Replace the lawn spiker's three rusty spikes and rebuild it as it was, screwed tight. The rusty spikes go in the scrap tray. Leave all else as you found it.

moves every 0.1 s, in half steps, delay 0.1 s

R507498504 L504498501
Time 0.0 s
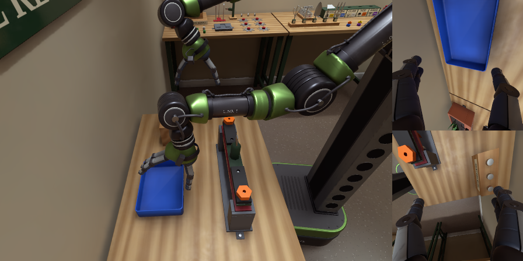C543 R496606423500600500401500513126t500425646i512574647m488574647e555523454 L471640342453588489588545485126t500575645i512426647m488426647e567581367

R500500500497498503500 L503492505499504504500
R491504495493494510500 L502486509500510508500
R476506489489488518500 L501474517500518515500
R463508484485482525500 L504462524501526519500
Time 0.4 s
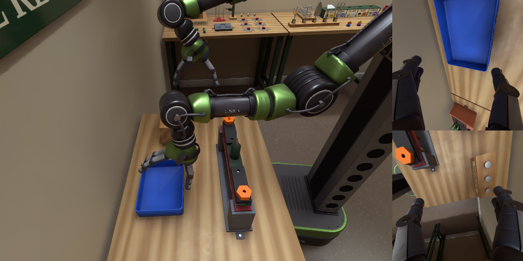C543 R494607422497600498401497510126t500425646i512574647m488574647e556524454 L471638343451586491586547482126t500575645i512426647m488426647e569582367

R460510481484480527500e513570506 L509458527500530521500
R467506483485482525500e521592508 L511458526499528518500
R477504487487484523500 L513462522499526518500
R478502488487482523500 L514460523498524516500
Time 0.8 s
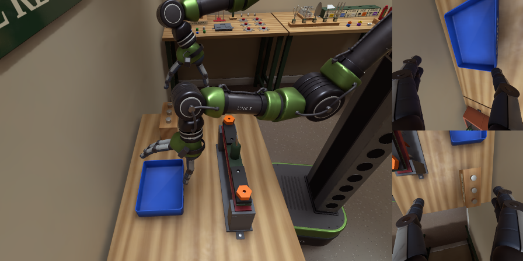C543 R486608418484598488401483500126t500425646i512574647m488574647e557533455 L472632347440580500576557468126t500575645i512426647m488426647e576588368

R477498487486480527500 L522452527497528520500
R473492484485476531500 L529442531494534521500
R479490486484474535500 L537436533491536525500
R483484487486472536500 L542430535489538524500
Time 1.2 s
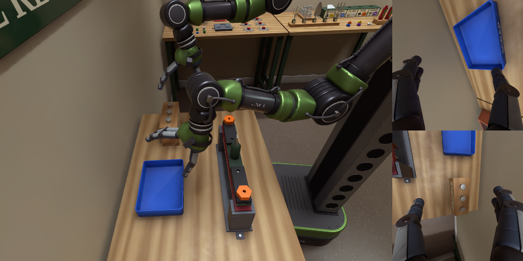C543 R480608415470593477406467490126t500425646i512574647m488574647e562547457 L475623352432573510562564454126t500575645i512426647m488426647e583593370

R491482489486472536500 L550428537489538526500
R496478491488472536500 L554426536487538525500
R505476495490474537500 L561426536485536525500
R511470497490474537500 L567424535483534522500
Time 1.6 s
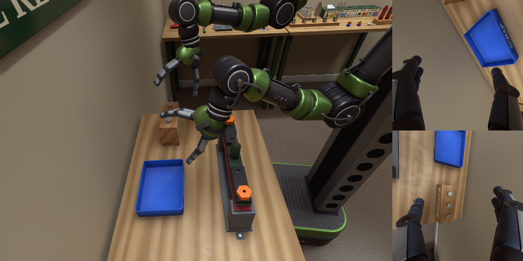C543 R478605412456582464418447478126t500425646i512574647m488574647e568560459 L483611358425563521539568438126t500575645i512426647m488426647e594598372

R520466501492472537500 L573422535481534524500
R528462504494472538500 L578422534479534523500
R535460508496472538500 L582420533477534523500
R541458509496472538500 L584422534477532523500
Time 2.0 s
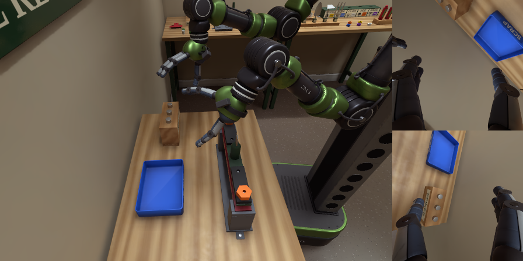C543 R481599412446569452437429469126t500425646i512574647m488574647e576572462 L496597364423556530516563424126t500575645i512426647m488426647e606602374

R551454512498472537500 L583426531478528521500
R558452516500474537500 L577434528478526519500
R566448518500474537500 L563448522484520514500
R573446522502474538500 L546464515489514511500
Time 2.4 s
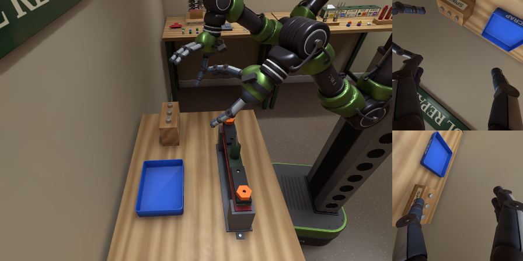C543 R489591413441556442460417461126t500425646i512574647m488574647e586583466 L509584369422551536495552415126t500575645i512426647m488426647e616604376

R580444526503474540500 L525480509
R586442528503476540500
R593440532506476539500 L503496503
R601438534508478540500
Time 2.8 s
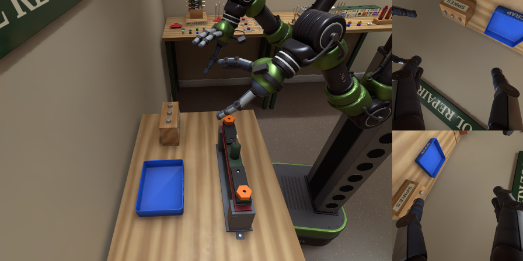C543 R501582417439544434484412455126t500425646i512574647m488574647e598592471 L513581371422549538489549414126t500575645i512426647m488426647e620605377

R606438538508478540500 L501498502498500499500
R608438538508480538500
R606440538509482536500
R594446534510484532500
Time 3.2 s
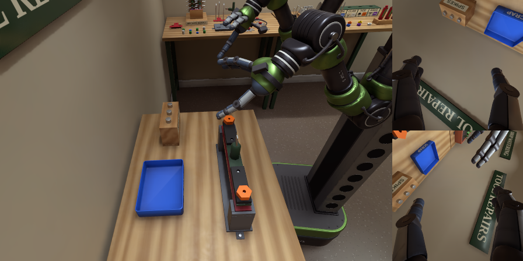C543 R521570424439532428514414450126t500425646i512574647m488574647e611599476 L513581371422550538489549413126t500575645i512426647m488426647e620605377

R575458527508488525500
R552472521504492516500
R528486512502496509500
hold
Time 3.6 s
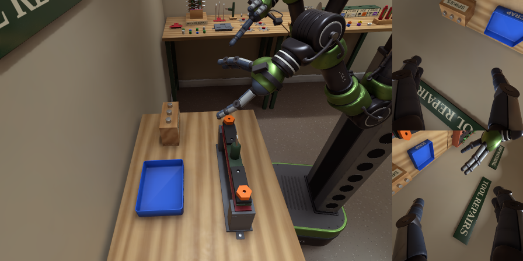C543 R533563428440527425529420448126t500425646i512574647m488574647e621602479 L513581371422550537489549413126t500575645i512426647m488426647e620605377

R504498501
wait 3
L504498501
R504498501 L506496502
R506496502
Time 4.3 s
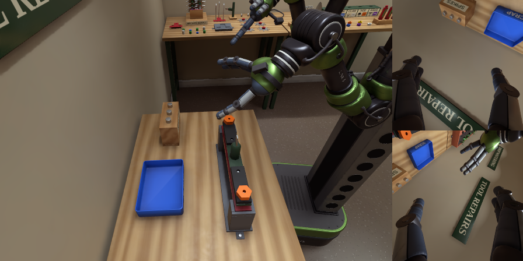C543 R534563428440526425530420448126t500425646i512574647m488574647e622602480 L513581371422550537489549413126t500575645i512426647m488426647e620605377

hold
R504498501 L504498501
hold
hold
hold
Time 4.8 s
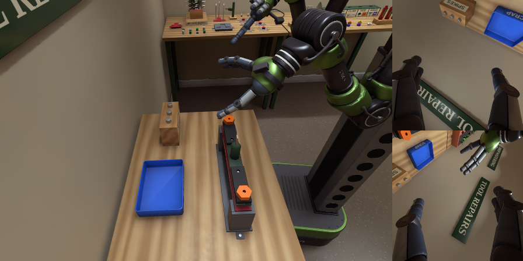C543 R534562428440526425530420448126t500425646i512574647m488574647e622602480 L514581371422550537489549413126t500575645i512426647m488426647e620605377

R504492501e498492499 L502492501e500492500
R504478501e498478499 L502476501e500478500
R504458501e496462499 L502458501e498462499
R502446501e494450498 L504446501e496452499
R502442501e494446498 L504442501e496448499
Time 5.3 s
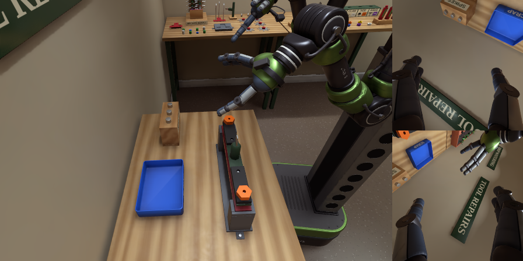C543 R534559428440526425530420448126t500425646i512574647m488574647e622599480 L514577371422550537489549413126t500575645i512426647m488426647e620602376

R503450503e502448501 L504450501e502448501
R503466503e505460504 L502466501e506460502
hold
L503494503
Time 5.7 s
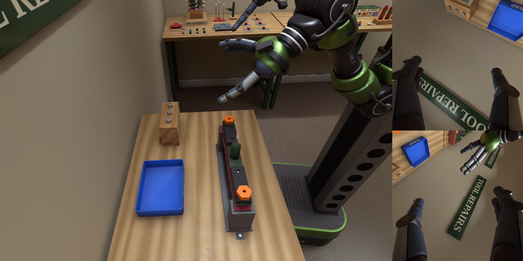C543 R534550428440526425530420448126t500425646i512574647m488574647e622591480 L514569371422550537489549413126t500575645i512426647m488426647e620593376

hold
hold
L502496501
hold
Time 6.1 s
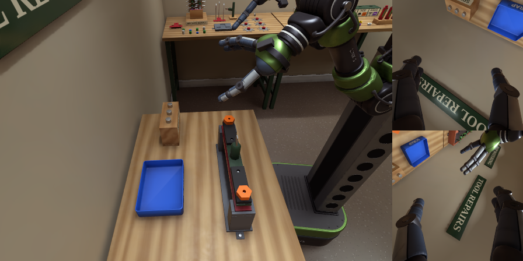C543 R534550429440526425530420448126t500425646i512574647m488574647e622590480 L514568371422550537489549413126t500575645i512426647m488426647e620592377

B501502501
B504510503
R502498499 B508521506
B512532509
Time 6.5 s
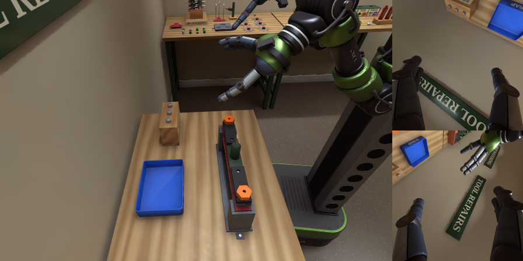C543 R534550428440526424530420449126t500425646i512574647m488574647e621590478 L514568370422550537490548413126t500575645i512426647m488426647e619592375

B516541511
B519549514
B521554516
B522557517
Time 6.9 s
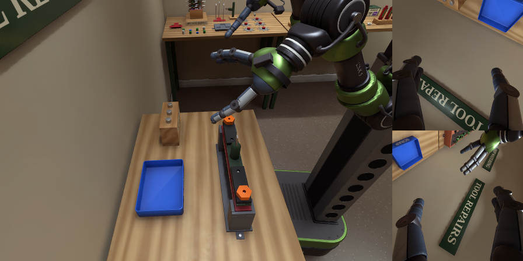C543 R525550407443526422532420449126t500425646i512574647m488574647e611590461 L507568348420550534493548413126t500575645i512426647m488426647e613592358

B522559516
B522558516
B521555516
B519551515
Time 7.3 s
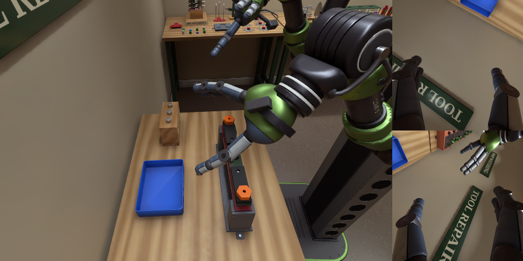C543 R514550375447526420534420451126t500425646i512574647m488574647e597590434 L498568316419550531497549413126t500575645i512426647m488426647e604592331

B517545513
B514536510
B510526508
B506515505
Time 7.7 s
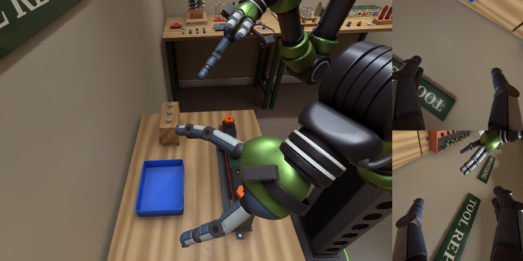C543 R506550350450527418536420452126t500425646i512574647m488574647e587590413 L493569290418550527501549413126t500575645i512426647m488426647e598592311

hold
hold
hold
hold
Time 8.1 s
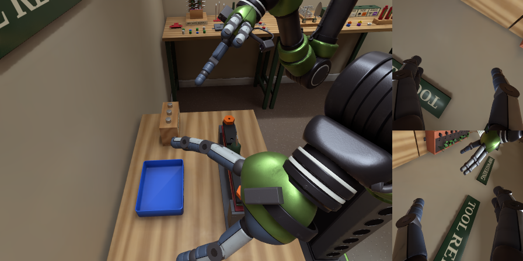C543 R505550346450526417537420453126t500425646i512574647m488574647e585590409 L493568287417550527501549413126t500575645i512426647m488426647e597592307

hold
hold
hold
hold
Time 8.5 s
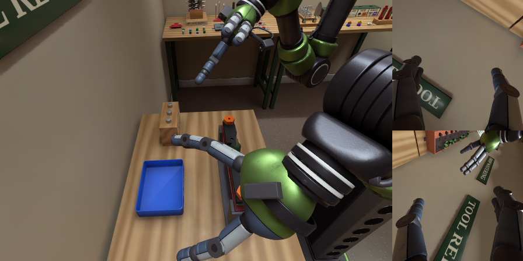C543 R505550346451526417537420453126t500425646i512574647m488574647e585590409 L492568287417550526501549413126t500575645i512426647m488426647e597592307

hold
hold
E488502
E462506
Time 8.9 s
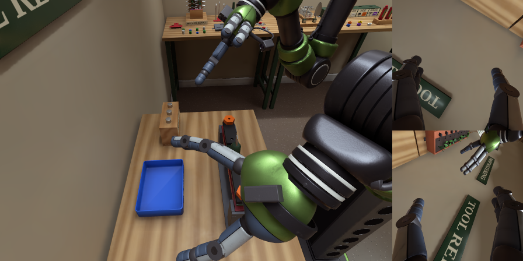C543 R505550346450526417537420453126t500425646i512574647m488574647e585590409 L493568286417550527501549413126t500575645i512426647m488426647e597592307

E433511
E417514
E424513
E451509
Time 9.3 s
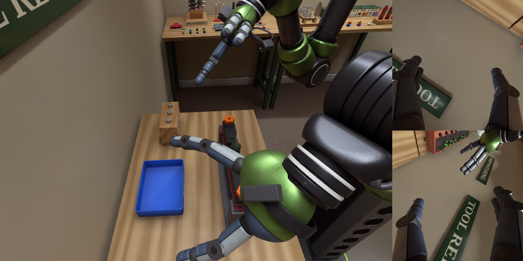C543 R505550346451526417537420453126t500425646i512574647m488574647e585590409 L492568286417550526501549413126t500575645i512426647m488426647e597592307

hold
hold
hold
hold
